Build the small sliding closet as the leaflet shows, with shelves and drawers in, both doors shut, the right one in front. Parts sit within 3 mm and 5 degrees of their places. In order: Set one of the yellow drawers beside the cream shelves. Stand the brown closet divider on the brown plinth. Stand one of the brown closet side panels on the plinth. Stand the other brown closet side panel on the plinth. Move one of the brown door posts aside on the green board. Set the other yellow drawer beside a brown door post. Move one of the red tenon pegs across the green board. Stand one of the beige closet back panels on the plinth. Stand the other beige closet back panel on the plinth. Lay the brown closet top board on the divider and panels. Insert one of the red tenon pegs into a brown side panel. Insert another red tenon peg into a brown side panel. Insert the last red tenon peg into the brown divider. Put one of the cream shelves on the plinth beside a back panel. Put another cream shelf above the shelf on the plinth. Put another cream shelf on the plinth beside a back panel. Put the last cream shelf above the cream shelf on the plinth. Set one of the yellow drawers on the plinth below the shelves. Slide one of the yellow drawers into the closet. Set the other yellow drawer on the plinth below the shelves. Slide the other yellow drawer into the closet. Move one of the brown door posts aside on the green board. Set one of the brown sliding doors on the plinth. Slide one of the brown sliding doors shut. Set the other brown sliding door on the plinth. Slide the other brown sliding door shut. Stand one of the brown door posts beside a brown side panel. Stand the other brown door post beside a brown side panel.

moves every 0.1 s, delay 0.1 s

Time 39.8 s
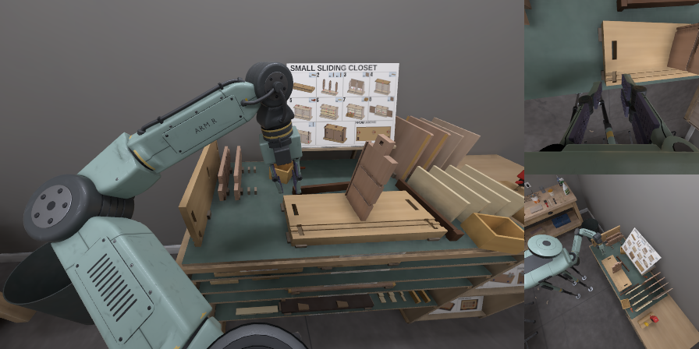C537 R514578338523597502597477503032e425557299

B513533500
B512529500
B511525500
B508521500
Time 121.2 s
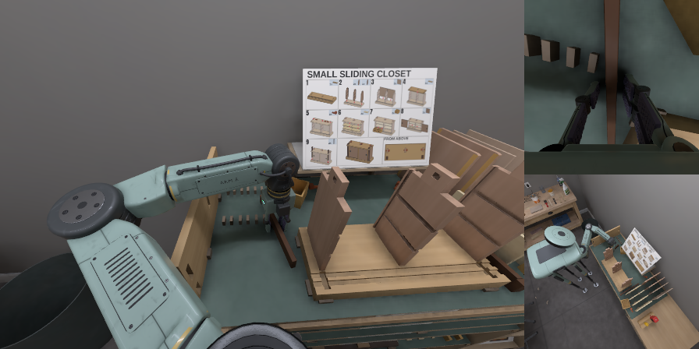C537 R508621339500600500595500532039e427565301

R496474499500500500540
R491466499499501499540e497487490
R479467498497504499540e490492483
R466471497496506498540e484499476
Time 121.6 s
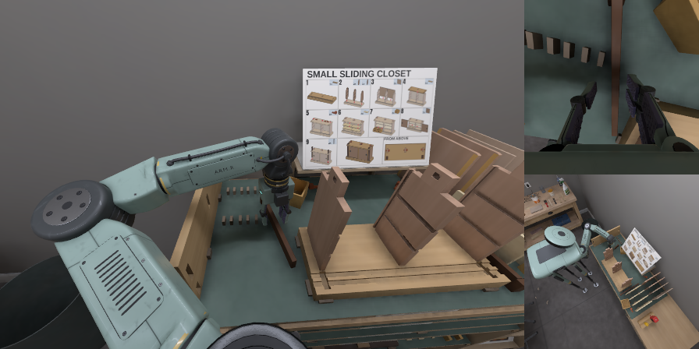C537 R504609339500600499596500529057e425561296

R461476497495507497540e482500472
R465480498497507497540e486490470
R480485500501504497540e492490478
R496489503505501497533e495496487
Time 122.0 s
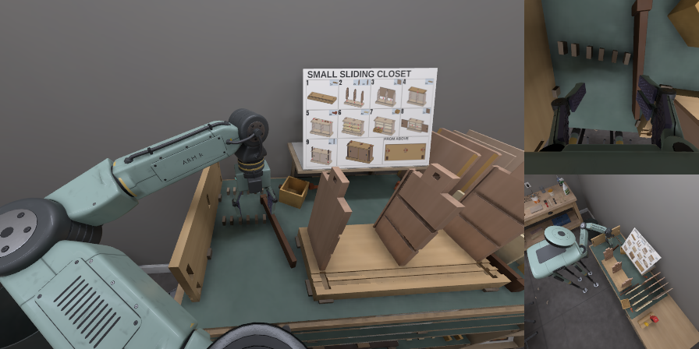C537 R490600338505600496598496521092e419559285

R515495508510499495500e499501497
R527499511514497495500e501502503
R531501512516497496500e502509510
R529503513517499497500e502509510
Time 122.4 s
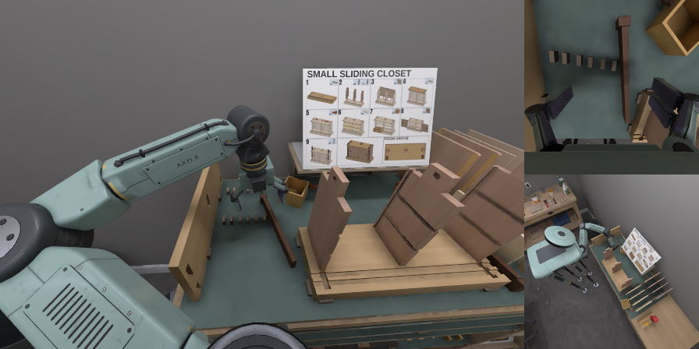C537 R499599342511598514597486522117e419560286

R523506515517501498500e501506506
R518507515518503500500e500502502
R515508515518505501500e500503501
R513509516518505502500
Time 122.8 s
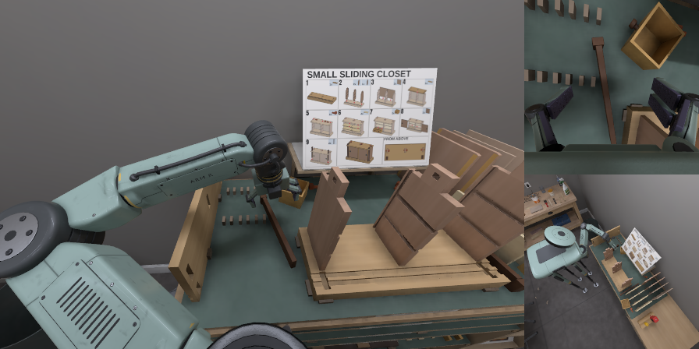C537 R508602349512591540597481512117e419561288

R512509516518506503500
R512507515517507503500
R511504512515509503500
R510502511513510503500
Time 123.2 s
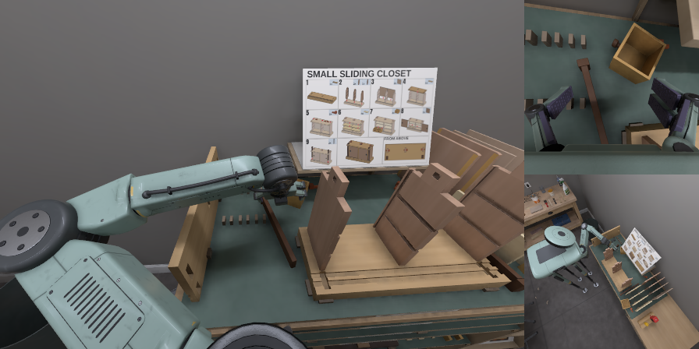C537 R513604355514580559599485497117e420564290

R510500510511512503500
R509498509509514504500
R508495508508516504500e496504494
R508494507506516504500e495503494
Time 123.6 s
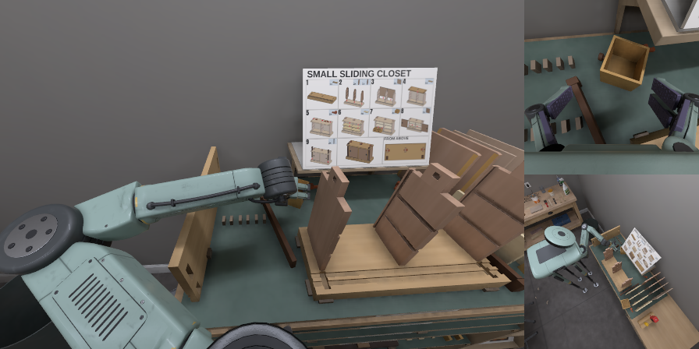C537 R517603359522573565597491478117e419566289

R508494506505516504500
R507494505505515504500
R505495504504511503500
R503497502502507502500
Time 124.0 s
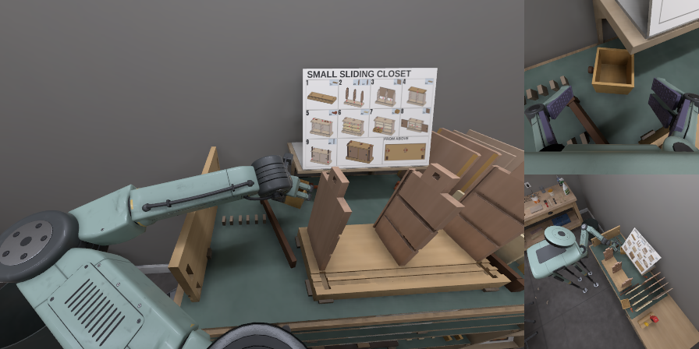C537 R520601361531570564591499458117e418568288

R502499501501504501500
hold
hold
hold
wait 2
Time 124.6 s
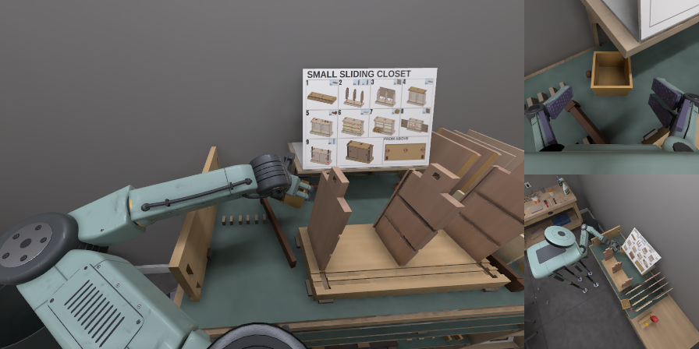C537 R520601361532570564589500455117e417569288

hold
R502505504
R505511510499500500500
R508517515
R509519518
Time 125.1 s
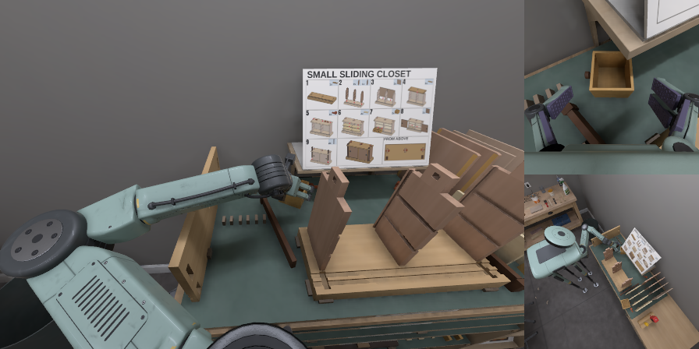C537 R522605365532571563589499455117e419570291

R508518516
R506514512
R504508507
R502505504
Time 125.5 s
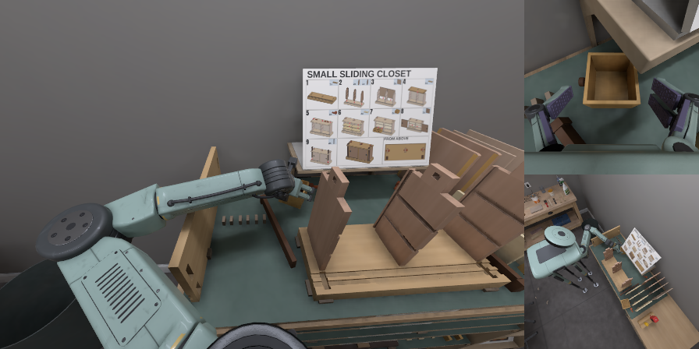C537 R525611370532571563589500455117e422573297

R501502502
hold
hold
R500500500500500501460
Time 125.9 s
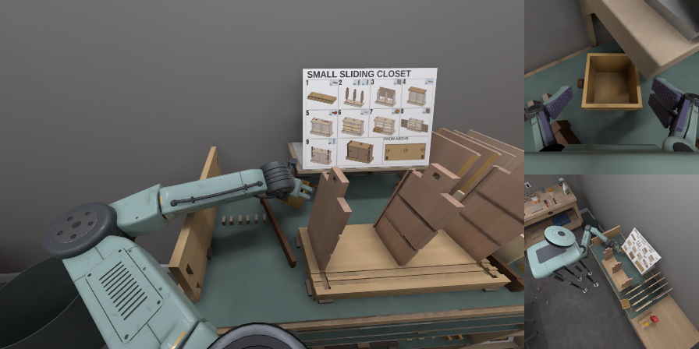C537 R525612371532571563589499455117e422574297

R500500500500500501460
R500500500500500500460
R500500500500500500460
R500500500500500500460
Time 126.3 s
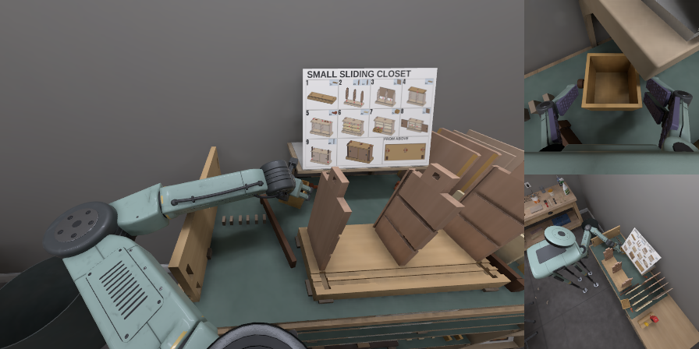C537 R525612371532571563589500455091e422573297

R500500500500500500460
R500500500500500500460
R500500500500500500490
R500500500500500500490
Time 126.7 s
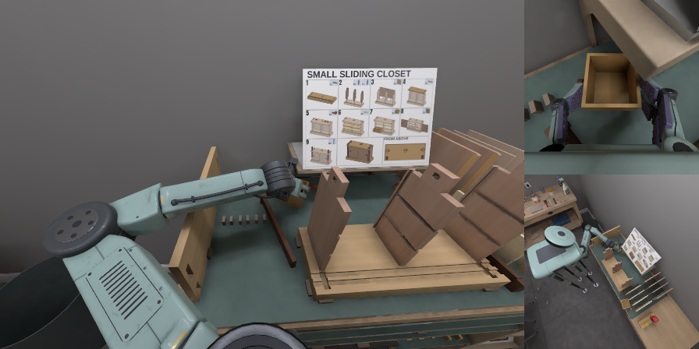C537 R525611371532571563589500455086e422573297

R500500500500500500490
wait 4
R496492494500499500500
R489483490
R475475491500497499500
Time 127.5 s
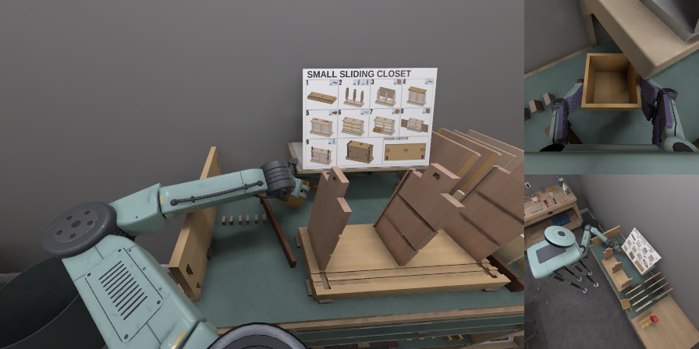C537 R523608368531571563590500456085e421572295

R462471495499495498500e482491465
R455469498499494498500e481492460
R453469499500493498500e484495461
R453470499500493498500e487498464
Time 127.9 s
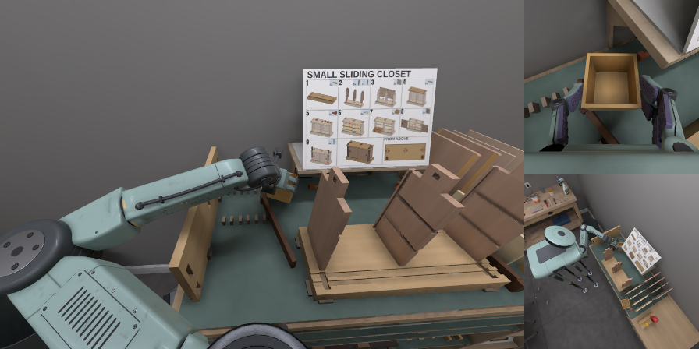C537 R508597367529571565592498462085e414569279

R453469499500493498500e489498466
R453469500500493498500e491499469
R454470500500493498500e493499472
R455471500500493498500e495499476
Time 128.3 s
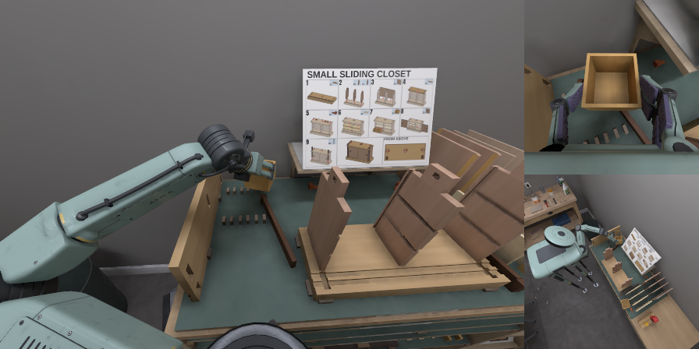C537 R486583366524570568596494472085e410569266

R457472499500493498500e497497479
R468479499500495499500
R480486500500497500500
R491494500
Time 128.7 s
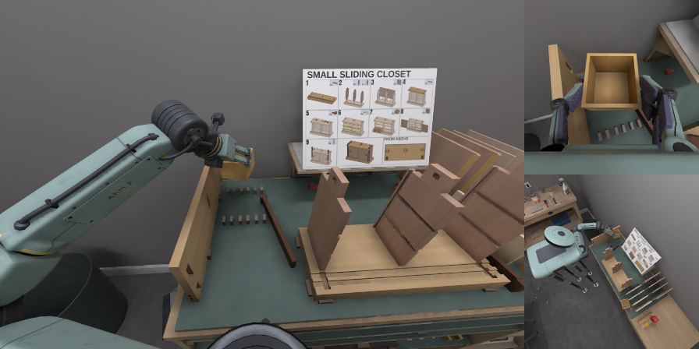C537 R472574366520570569598492479085e408568259

R497498500500499500500
R500500500
hold
hold
B495496500
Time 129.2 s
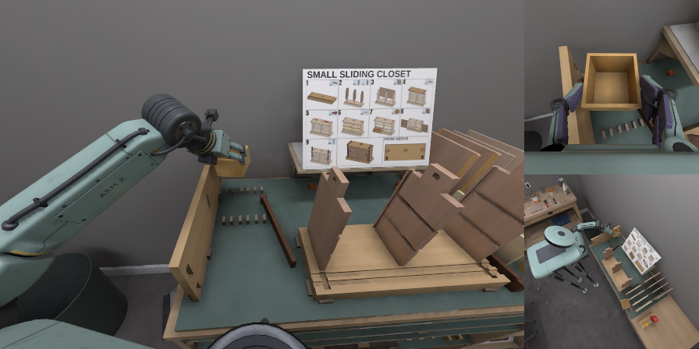C537 R471573366520570569598492480085e408568259

B485489500
B474480500
B465472500
B458467499
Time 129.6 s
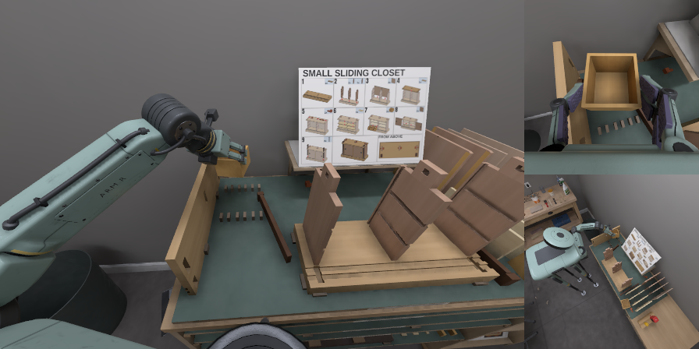C537 R472573366520570569598492480085e409568259

B453463499
B451462500
B450461500
B452463499
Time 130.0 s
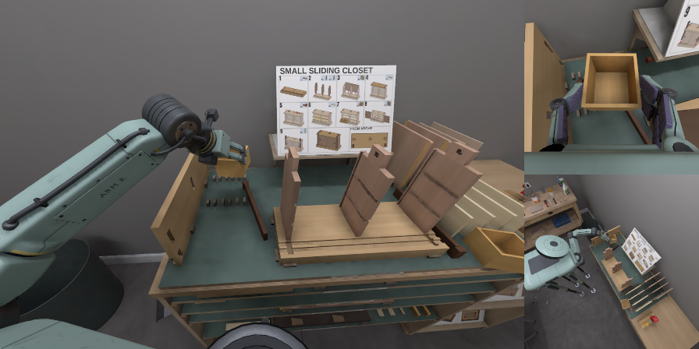C537 R472573366520570569598492480085e408568259

B457466499
B464471500
B473479500
B483487500
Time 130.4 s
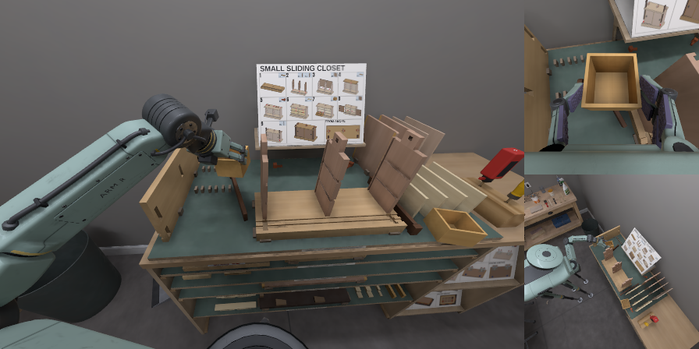C537 R471573366519570569598492480085e408568259

B493495500
hold
hold
hold
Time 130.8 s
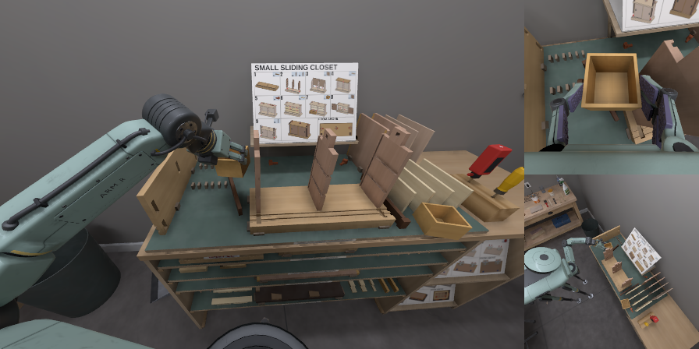C537 R472573366520570569598492480085e409568259

hold
hold
hold
R495504498500498501500
R488510496499496502500
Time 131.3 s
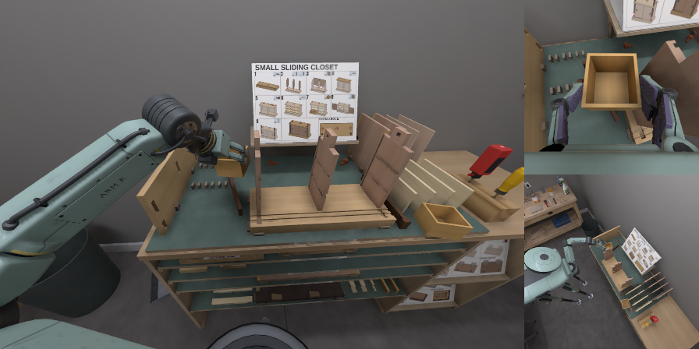C537 R471574366519570569598493481085e408568258

R476518493498492503500
R467526490497488504500e497503477
R462531490498486504500e497504472
R462534492499486504500
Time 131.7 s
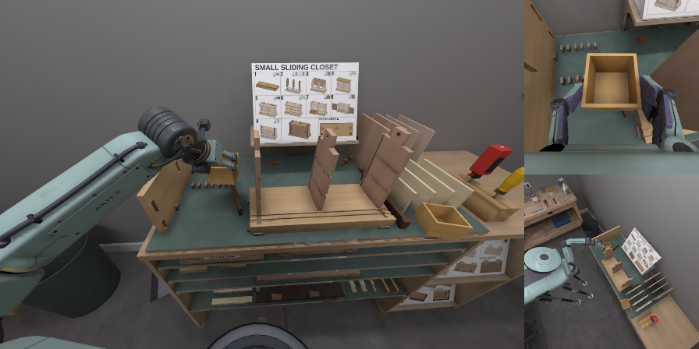C537 R461582363507572569600497494085e407570250

R473538498500489503500
R487540506501493502500
R501540511502498501500
R509537511e498517508
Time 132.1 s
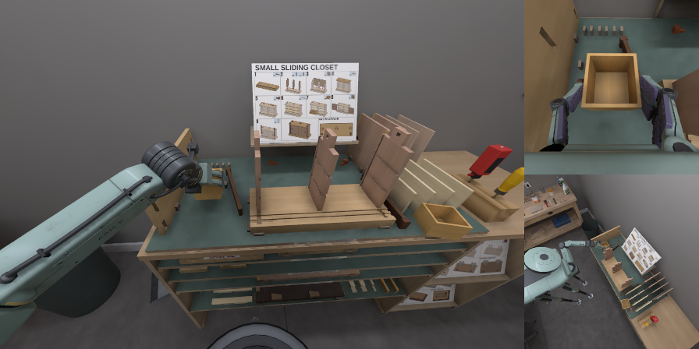C537 R451599363494572570600500508085e406578247

R508528507501501500500e499511505
R504519503e499509501
R501511500
R501506500
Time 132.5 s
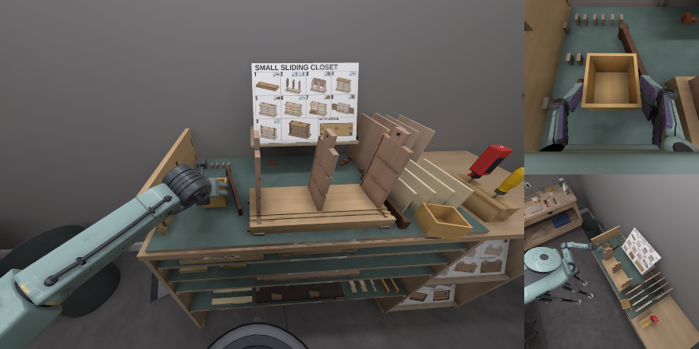C537 R453610366495571571600500507085e406582249

R501502500
hold
R500500500
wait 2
R500500500
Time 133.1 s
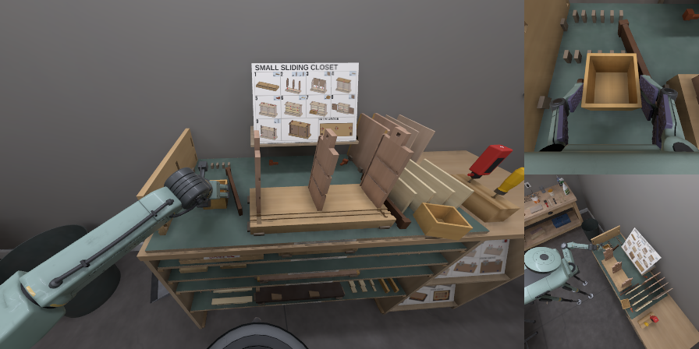C537 R453611366495571570600500507085e406582249

R500501500
R500503500
R500503500
R499504500
R499504500
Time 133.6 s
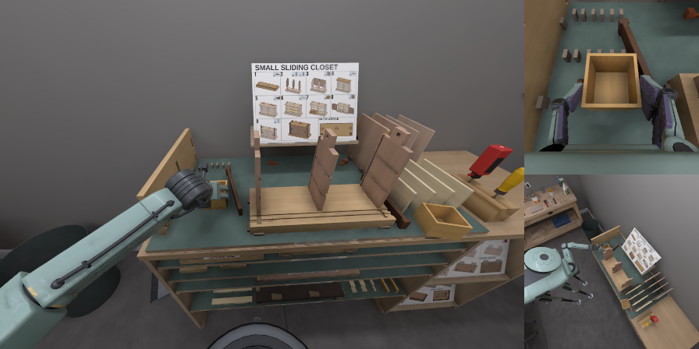C537 R453612366495571571600500507085e406583249

R500500500
hold
hold
hold
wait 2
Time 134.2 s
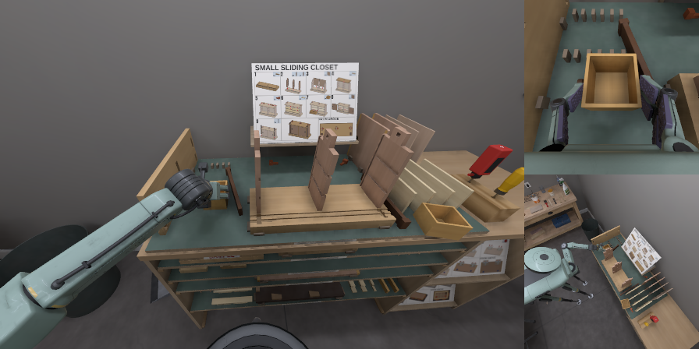C537 R453612366495571571600500507085e406583249

R499500500500500500524
hold
hold
hold
hold
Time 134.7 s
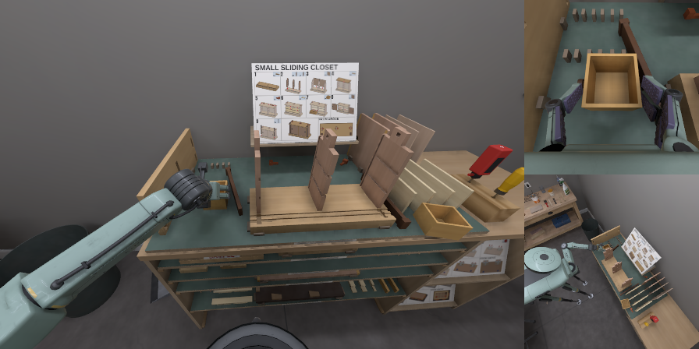C537 R453612366495571571600500507100e406583249

hold
hold
hold
R500495495
